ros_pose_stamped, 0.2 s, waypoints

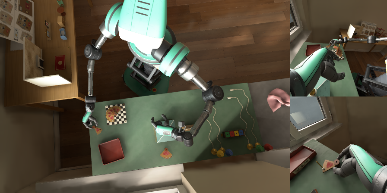R 693 3 771, 25 72 -65, 95 -33 0, 17, tips 15 23 124, 15 65 125, 6 43 75, -10 40 66, -21 39 59. L 360 333 1037, -43 -60 -67, -82 58 0, 28, tips 15 -17 124, 15 -77 125, 6 -44 74, -10 -40 66, -21 -39 59. Base. Camera 447 308 2022, -14 -12 -98, -62 78 0
right_pose: {position: {x: 0.6930, y: 0.0028, z: 0.7711}, orientation: {x: -0.739, y: -0.527, z: -0.341, w: 0.243}}
right_gripper: {position: 0.0165}
right_thumb: {thumb_x: 0.0151, thumb_y: 0.0227, thumb_z: 0.1244}
right_index: {index_x: 0.0150, index_y: 0.0653, index_z: 0.1253}
right_middle: {middle_x: 0.0064, middle_y: 0.0431, middle_z: 0.0745}
right_ring: {ring_x: -0.0097, ring_y: 0.0403, ring_z: 0.0661}
right_little: {little_x: -0.0210, little_y: 0.0387, little_z: 0.0594}
left_pose: {position: {x: 0.3602, y: 0.3331, z: 1.0368}, orientation: {x: 0.421, y: -0.812, z: 0.186, w: 0.359}}
left_gripper: {position: 0.0280}
left_thumb: {thumb_x: 0.0147, thumb_y: -0.0171, thumb_z: 0.1244}
left_index: {index_x: 0.0153, index_y: -0.0767, index_z: 0.1252}
left_middle: {middle_x: 0.0065, middle_y: -0.0436, middle_z: 0.0743}
left_ring: {ring_x: -0.0096, ring_y: -0.0401, ring_z: 0.0659}
left_little: {little_x: -0.0210, little_y: -0.0392, little_z: 0.0592}
base: {forward: 0.0000, left: 0.0000, turn_left: 0.000}

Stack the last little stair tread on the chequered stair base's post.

right_pose: {position: {x: 0.6938, y: 0.0028, z: 0.7707}, orientation: {x: -0.740, y: -0.527, z: -0.341, w: 0.243}}
right_gripper: {position: 0.0104}
right_thumb: {thumb_x: 0.0151, thumb_y: 0.0277, thumb_z: 0.1244}
right_index: {index_x: 0.0150, index_y: 0.0603, index_z: 0.1253}
right_middle: {middle_x: 0.0063, middle_y: 0.0432, middle_z: 0.0746}
right_ring: {ring_x: -0.0097, ring_y: 0.0404, ring_z: 0.0655}
right_little: {little_x: -0.0207, little_y: 0.0386, little_z: 0.0593}
left_pose: {position: {x: 0.3600, y: 0.3329, z: 1.0368}, orientation: {x: 0.421, y: -0.812, z: 0.186, w: 0.359}}
left_gripper: {position: 0.0283}
left_thumb: {thumb_x: 0.0150, thumb_y: -0.0177, thumb_z: 0.1244}
left_index: {index_x: 0.0154, index_y: -0.0775, index_z: 0.1253}
left_middle: {middle_x: 0.0065, middle_y: -0.0437, middle_z: 0.0737}
left_ring: {ring_x: -0.0097, ring_y: -0.0401, ring_z: 0.0654}
left_little: {little_x: -0.0208, little_y: -0.0392, little_z: 0.0592}
